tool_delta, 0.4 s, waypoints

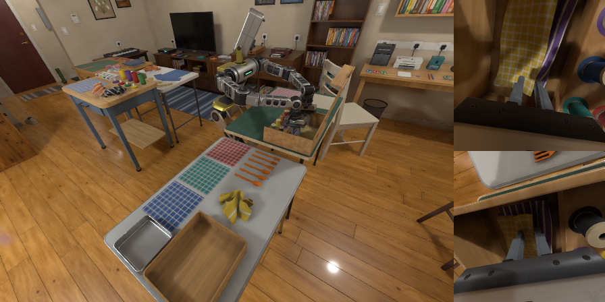R 368 675 930, 14 99 -10, -80 17 57, 22. L 467 677 1068, 4 97 -23, -80 17 57, 22. Base. Camera 728, -4 63 77, 100 7 0

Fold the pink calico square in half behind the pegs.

R486475378504500500500 L491475375511490502500
